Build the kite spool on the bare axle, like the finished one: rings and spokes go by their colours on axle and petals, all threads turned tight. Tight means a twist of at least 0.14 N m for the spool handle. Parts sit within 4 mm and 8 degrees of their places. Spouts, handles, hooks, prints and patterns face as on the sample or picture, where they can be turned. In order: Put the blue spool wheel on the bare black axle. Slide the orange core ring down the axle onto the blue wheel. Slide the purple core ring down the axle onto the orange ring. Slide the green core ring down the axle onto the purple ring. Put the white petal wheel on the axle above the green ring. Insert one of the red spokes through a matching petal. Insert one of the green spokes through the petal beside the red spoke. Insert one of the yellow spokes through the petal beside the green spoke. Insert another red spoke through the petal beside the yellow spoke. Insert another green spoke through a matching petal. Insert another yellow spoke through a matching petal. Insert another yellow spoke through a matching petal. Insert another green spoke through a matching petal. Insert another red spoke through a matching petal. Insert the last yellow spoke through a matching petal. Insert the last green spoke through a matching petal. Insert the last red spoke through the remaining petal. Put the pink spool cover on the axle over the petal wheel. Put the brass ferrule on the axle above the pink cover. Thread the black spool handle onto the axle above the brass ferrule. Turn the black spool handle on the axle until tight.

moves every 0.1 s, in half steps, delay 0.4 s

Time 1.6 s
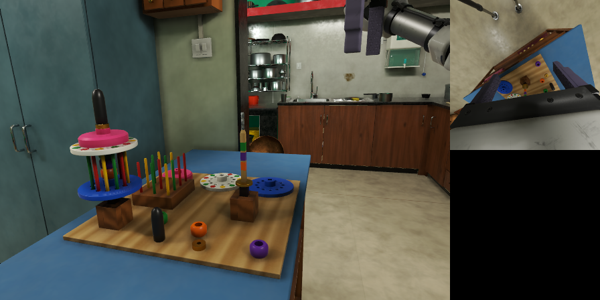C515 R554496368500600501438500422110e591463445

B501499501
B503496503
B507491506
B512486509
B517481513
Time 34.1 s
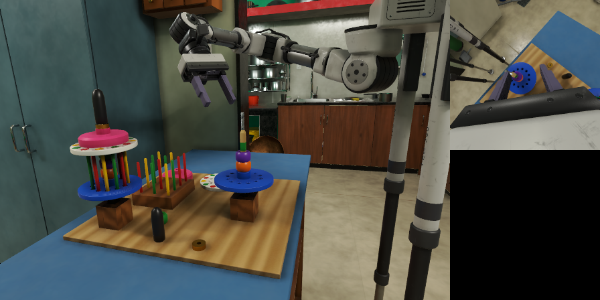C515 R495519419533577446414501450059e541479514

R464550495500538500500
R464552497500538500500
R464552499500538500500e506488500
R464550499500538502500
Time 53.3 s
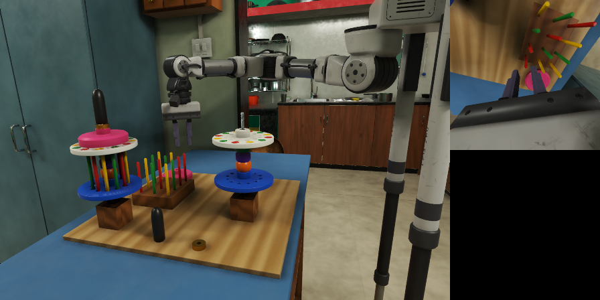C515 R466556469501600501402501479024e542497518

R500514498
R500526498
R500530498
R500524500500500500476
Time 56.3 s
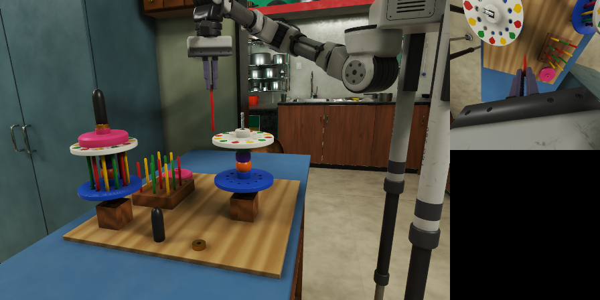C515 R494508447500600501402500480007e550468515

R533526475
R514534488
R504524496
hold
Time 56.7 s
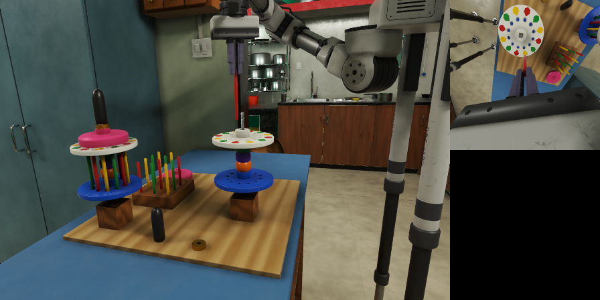C515 R510502435500600501402500480007e551463513

hold
hold
R500510500
R500520498
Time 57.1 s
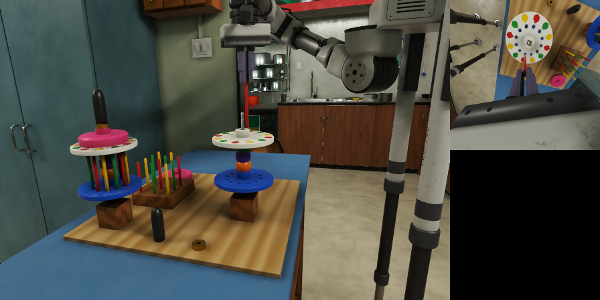C515 R513507433500600501402500480007e550464513

R500528500
R500534500
R500552500
R500570500
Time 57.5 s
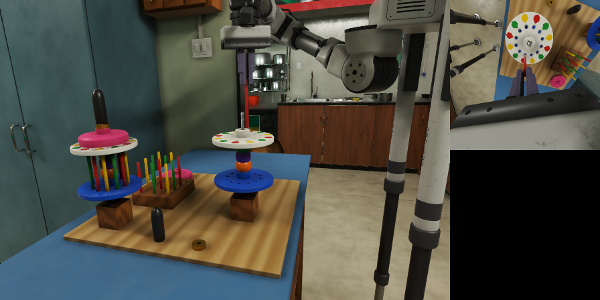C515 R513509433500600500402500480007e550465514

R500580500
R502580500
R502566500
R500548498
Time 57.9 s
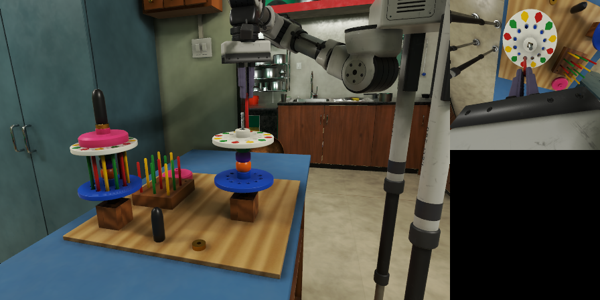C515 R513523433500600501402500480007e549469515

R500532498
R500520500
R500510500
R500504500
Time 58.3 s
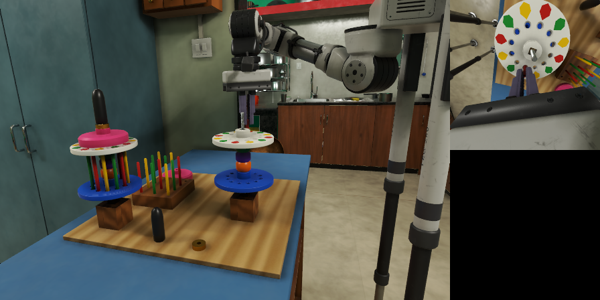C515 R513535432500600500402500480007e547475516

hold
hold
R500498500498500500510
R500498500498500500509
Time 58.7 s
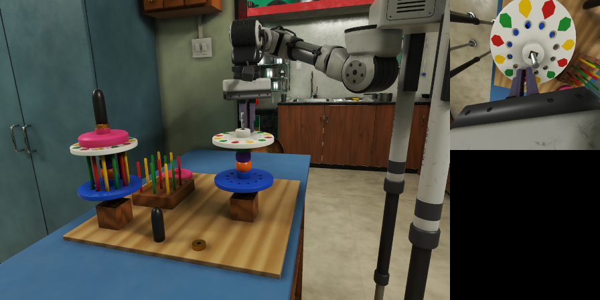C515 R513538432500600500402500480007e546476516

R500500500
hold
R500498500
R498482500502500500500
R492466502502500500507
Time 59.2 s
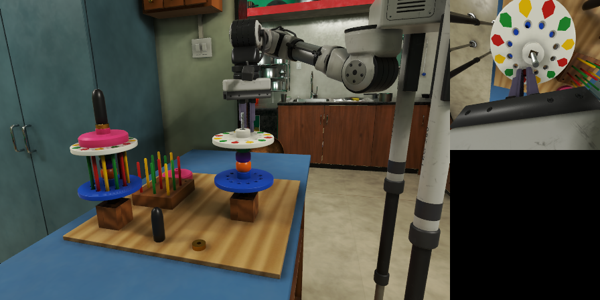C515 R513538432500600500402500480017e547477517

R478460507500498500500
R457466517500494500500
R431484524500490500500
R413502531500488500500
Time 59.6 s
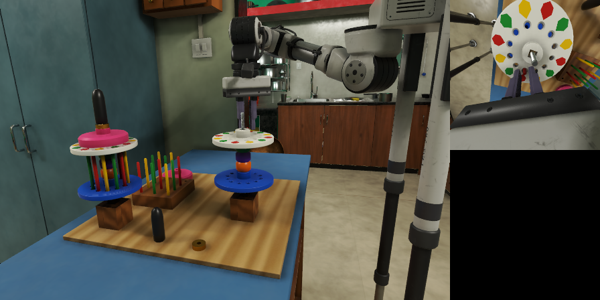C515 R513534432500600500402500480016e547475516

R405518533500486500500
R403528533502486500500
R407538533502486502500
R411548531500488502500
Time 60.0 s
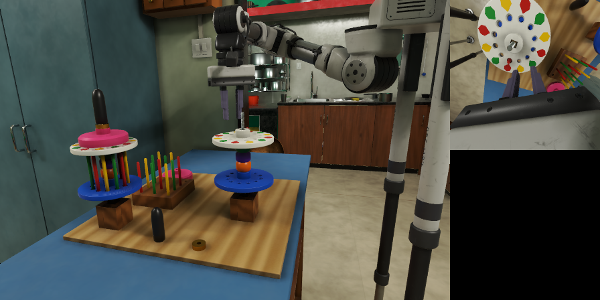C515 R499530437500600500404500473024e545476515

R413554531500488502500
R415558529500488502500
R423562525500490502500
R435564522500490500500
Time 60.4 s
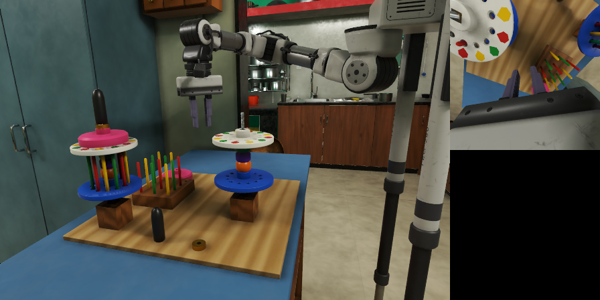C515 R479538444501600501407501464024e538483512

R457556515
R480544507502498502500
R494524502
hold
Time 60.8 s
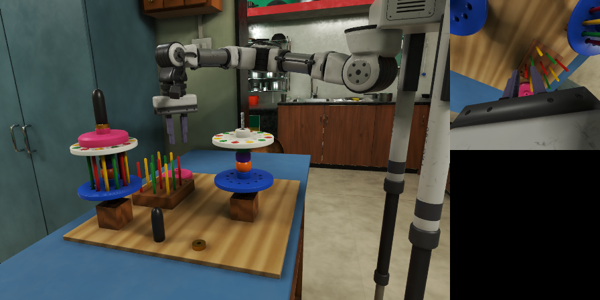C515 R462553450501600501410502456024e531491508

hold
R500514500
R500528500
R500532498
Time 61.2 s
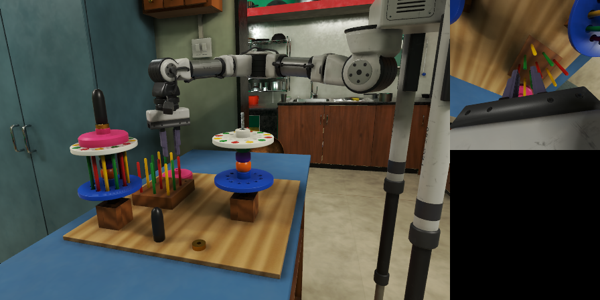C515 R460557451501600502410501455024e530494507

R500526498500498500476
R500516500
hold
hold
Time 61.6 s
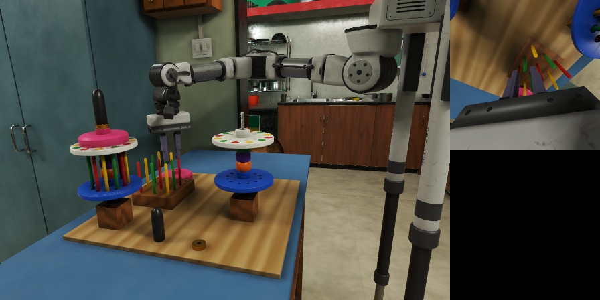C515 R460562451500600502410501455024e530496507

R500500500
hold
hold
hold
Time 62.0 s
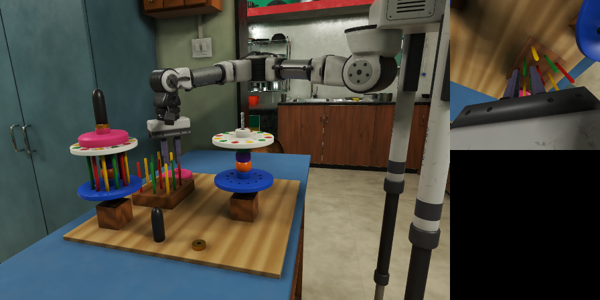C515 R460564451501600502411501455007e530497507

hold
R500482500
R500460500
R500432500
R502412498
R512404496
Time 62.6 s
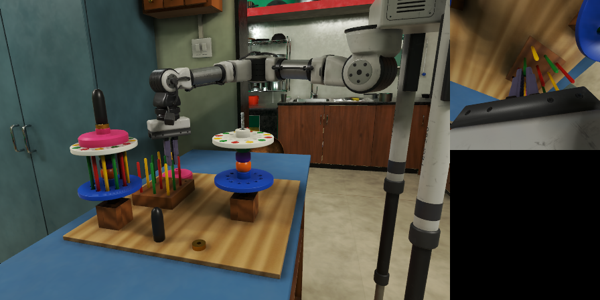C515 R460562451501600502411501455007e530496507

R524404491
R541410485
R555416480
R561420478
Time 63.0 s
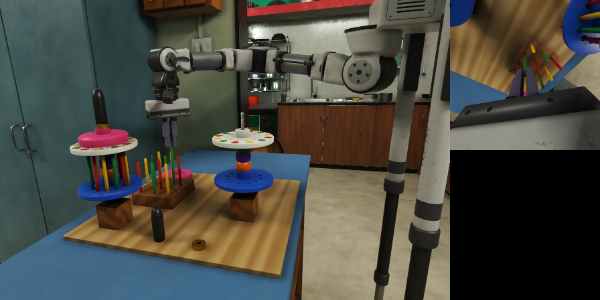C515 R461545450500600502411501455007e531487507

R563420478
R563422476
R563422476
R565426474
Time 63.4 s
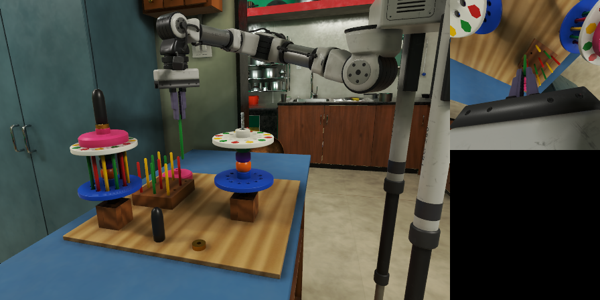C515 R472526447500600502411501455007e536477509

R571434474
R581450471
R589464467
R593478465
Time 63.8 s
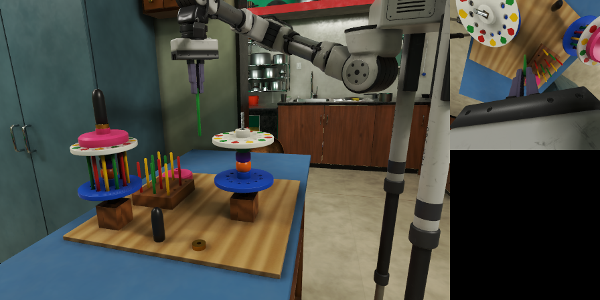C515 R485509441500600502411501455007e542468509

R591492465
R577510471
R557526478
R534534487
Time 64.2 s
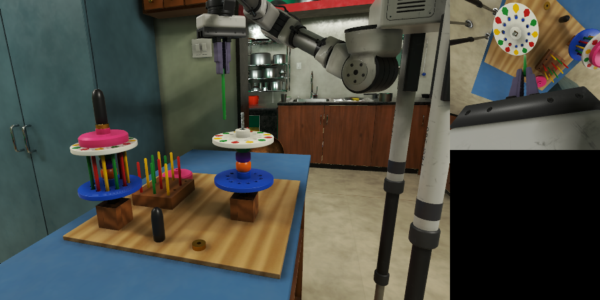C515 R504500435500600501411500455007e548462510

R516534495
R504522498
hold
hold
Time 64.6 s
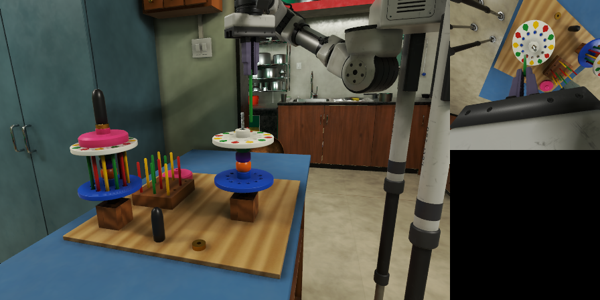C515 R517505430500600501411500455007e550461512

R500500500
R500502500
R500510500
R502520500
R502528500
R500534500
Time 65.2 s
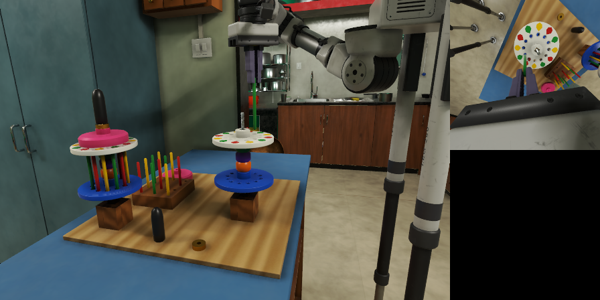C515 R517507429500600501411500455007e550462512

R500552500
R500570500
R500580500
R500580500
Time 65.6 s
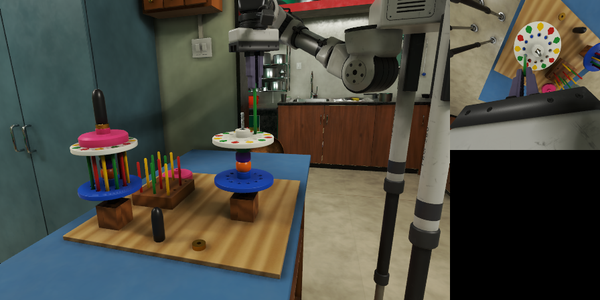C515 R518512429500600501411500455007e549465513

R500566500
R500548500
R500532500
R500522500
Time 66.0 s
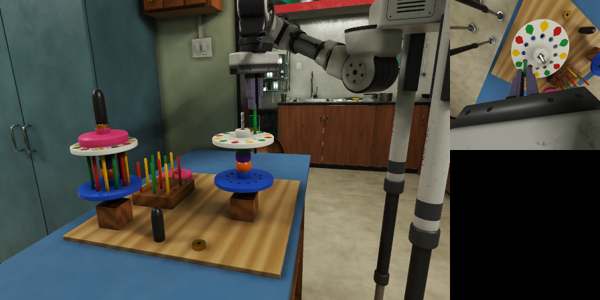C515 R518529429500600501411501455007e547471515

R500512500
hold
hold
R500498500500500502510
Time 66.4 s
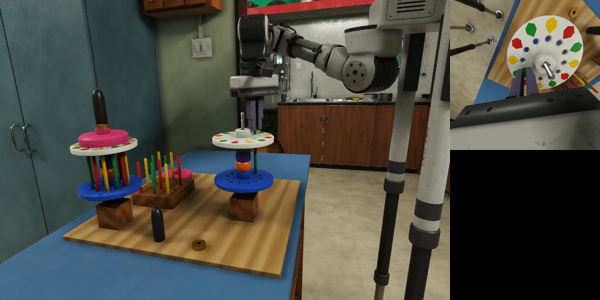C515 R518537429500600501411500455007e545474515

R500498500500500500509
hold
hold
hold
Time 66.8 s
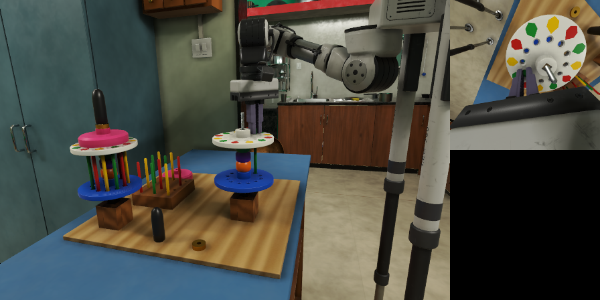C515 R518538429499600501411500455007e545474515

hold
R500498500
R498484500
R496468502500500500508
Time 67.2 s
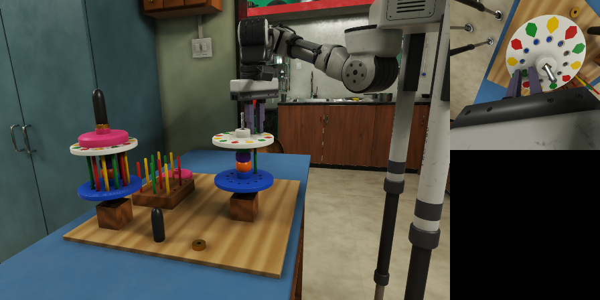C515 R518538429500600501411500455016e545474515

R484456503
R466454507
R442470512
R419492515
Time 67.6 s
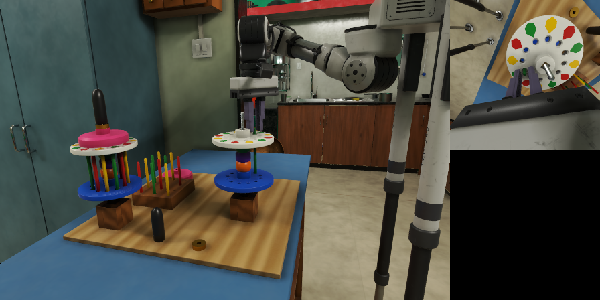C515 R517533430500600501411500455016e546473515

R405508519
R401516521
R403524519
R405530519
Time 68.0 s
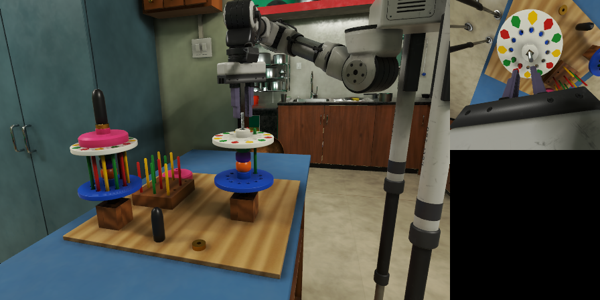C515 R503528432500600501411501455024e544472513

R407540519
R411550519
R413556517
R417558515
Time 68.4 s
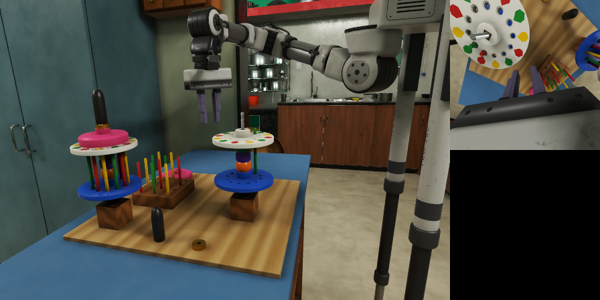C515 R485533436501600501411501455024e537477509

R425562513
R440566512
R462558509
R482542503
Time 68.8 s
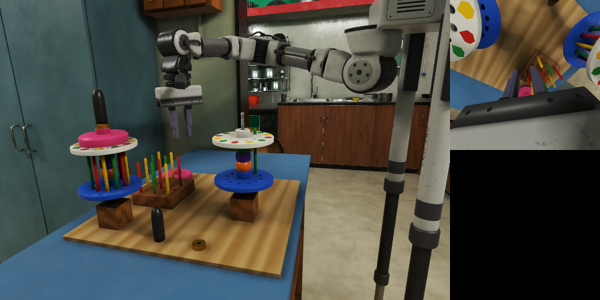C515 R465546440501600502411502455024e529484504

R494522500
hold
R500500500
hold
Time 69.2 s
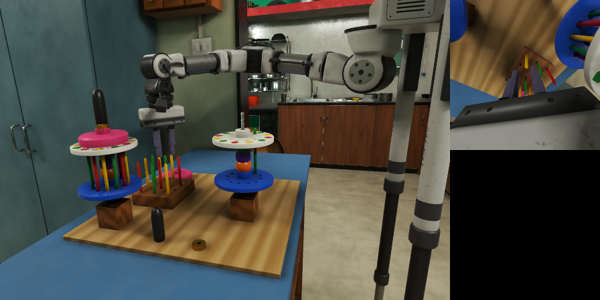C515 R458556442501600502411502455024e525491501

R500502500
R500514500
R500526500
R500528498
R500524498500502500476
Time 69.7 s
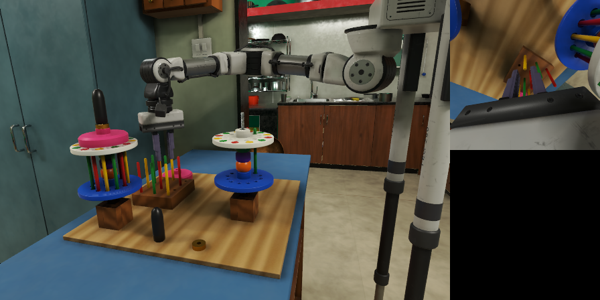C515 R457557442500600502411501455024e525491501

R500514500
R500506502
R500502500
hold
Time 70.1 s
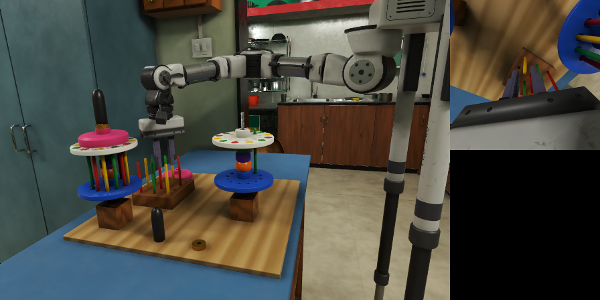C515 R457563442501600502411501455024e524494501

hold
hold
R500482500
R500458500
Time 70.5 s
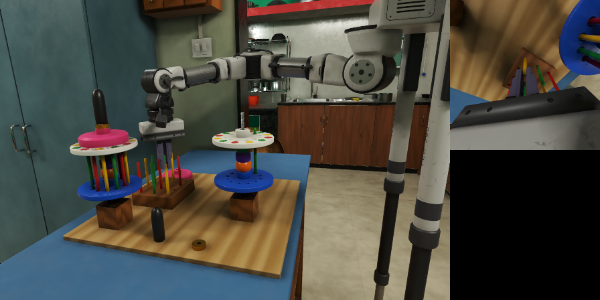C515 R457564442501600502410501455007e524494501

R500428500
R504406500
R516398497
R530400493
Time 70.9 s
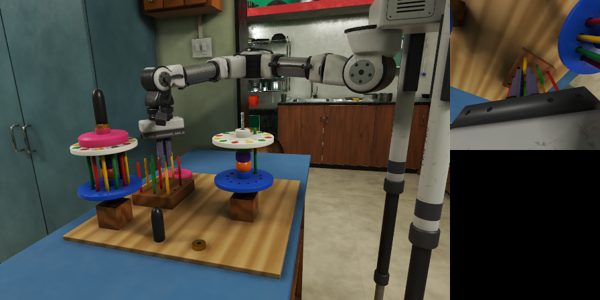C515 R457559442501600502410501455007e524492501

R546406488
R559414484
R565418482
R565418482
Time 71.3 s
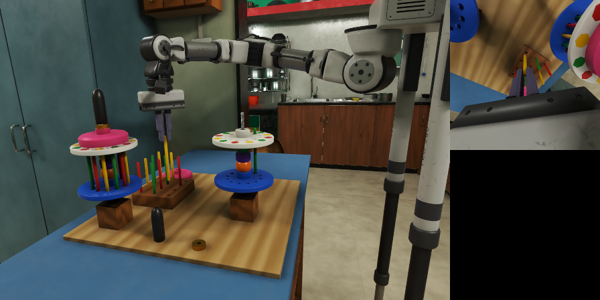C515 R460538441500600502410501456007e527482501

R565418482
R567418482
R571420480
R573424479
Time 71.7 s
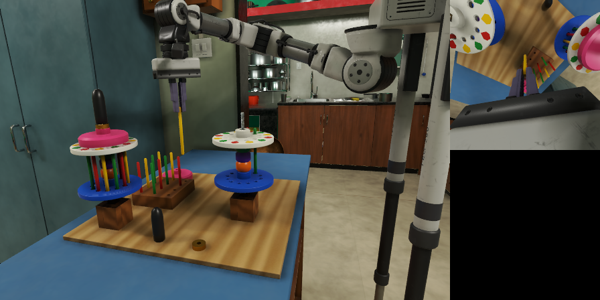C515 R475517437500600502410501456007e534471504

R579430479
R583438477
R587448475e520484507
R589462475e506502506
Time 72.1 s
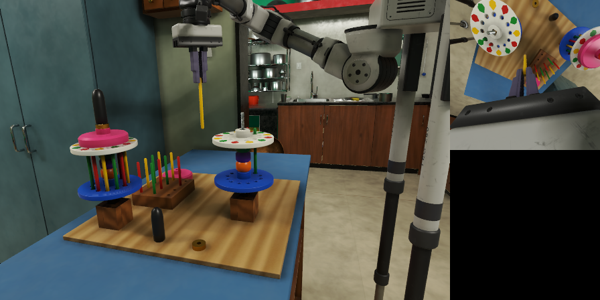C515 R488502433500600502410501456007e540462504

R583490479e506506510
R571522480
R553556486
R532576491498500500500
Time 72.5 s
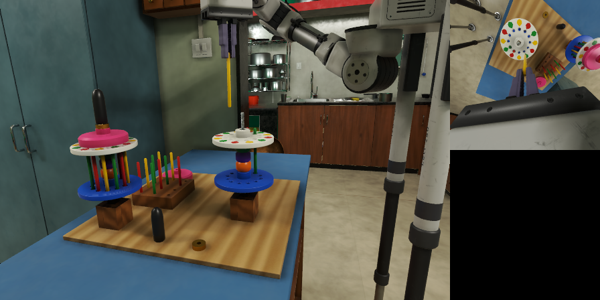C515 R509490427499600501410500456007e545458505

R516570495
R506548498
R502524498
R500508500
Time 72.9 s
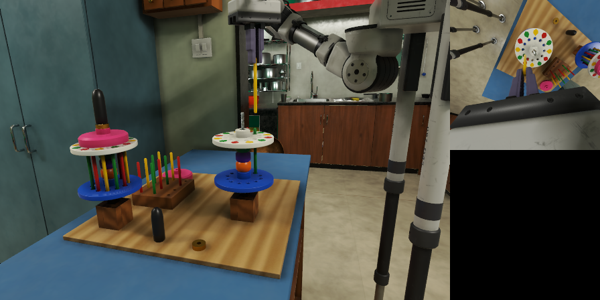C515 R519500425500600501410500456007e546461508

hold
hold
R500510500
R500520500
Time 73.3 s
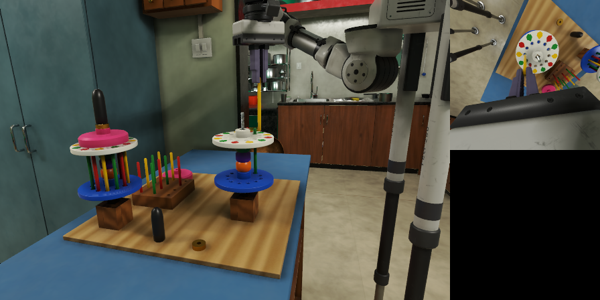C515 R520507424500600500410500456007e545463510

R500528500
R500534500
R500552500
R500570500
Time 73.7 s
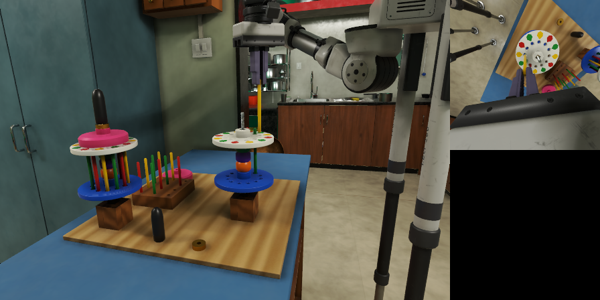C515 R520510425500600501410500456007e545464510

R500580500
R500580500
R500566500
R500548500
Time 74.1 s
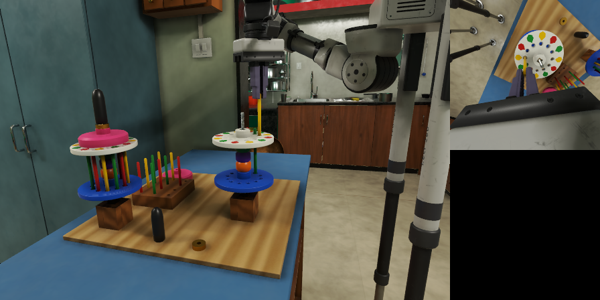C515 R520523424500600501410500456007e544469511

R500532500
R500520500
R500510500
hold
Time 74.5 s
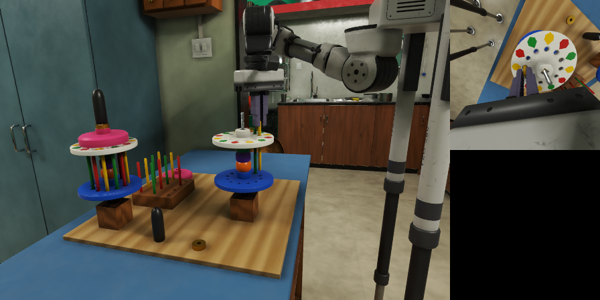C515 R520535424500600500410500456007e541474512

hold
hold
R500500500500500500510
R500500500500500500509
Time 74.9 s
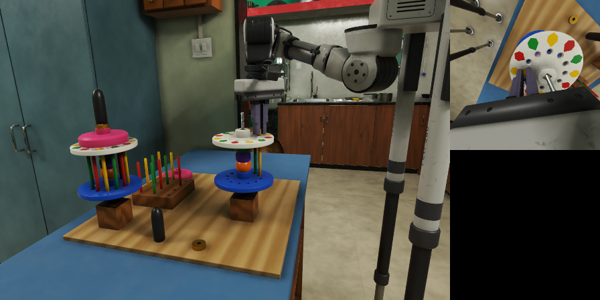C515 R520538424500600500410500456007e541475512

hold
hold
hold
hold
R500496500
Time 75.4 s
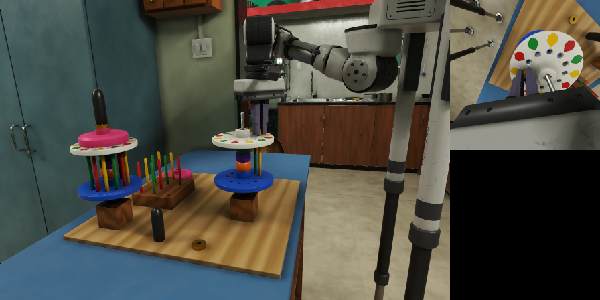C515 R520538424500600500410500456017e541475512

R500482500
R496462502500500500508
R488436508
R480420513
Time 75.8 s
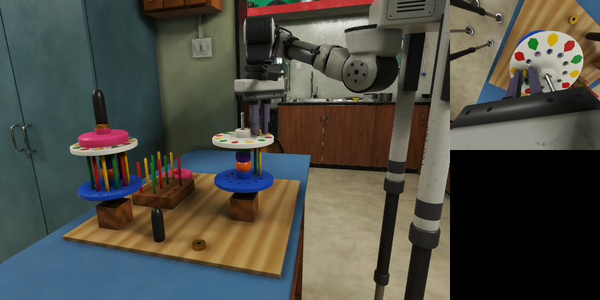C515 R520537424500600500410500456016e541475512

R465432521
R451456530
R435492540
R424522545
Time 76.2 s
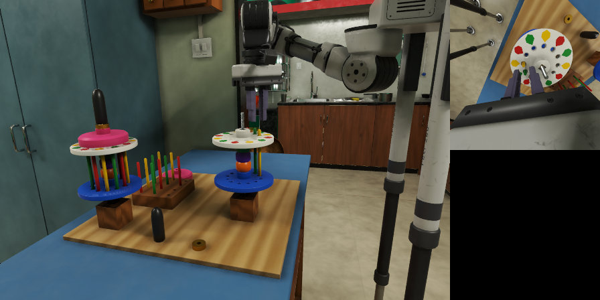C515 R518525426499600500410500456024e544471512

R422540547
R424550547
R424554547
R422554547
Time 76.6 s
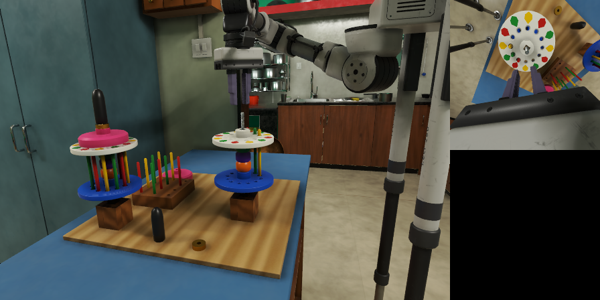C515 R505522434500600500410500456024e545473514

R422554547
R422556547
R424556545
R424556543
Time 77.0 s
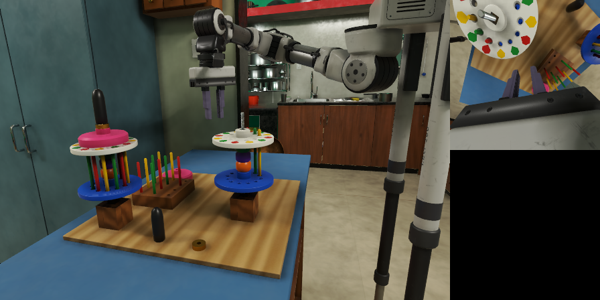C515 R488533444501600501410501456024e543481516

R431558540
R443562536
R463554523
R482542509
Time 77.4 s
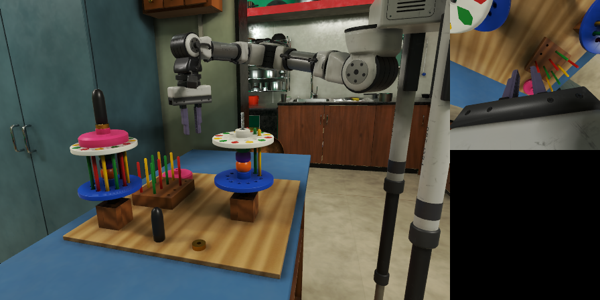C515 R470546456501600501410501456024e539488515

R494522502
R498508500
hold
hold
